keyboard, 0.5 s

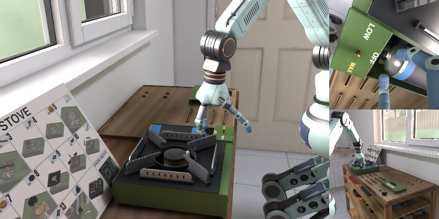R 121 412 872, -7 100 1, -97 -7 23, 99, tips 0 -112 126, 27 14 146, -26 15 146. Base. Camera 497, -1 37 93, 100 3 0

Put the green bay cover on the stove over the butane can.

> a6 r11 w1 x2 index -1 0 0
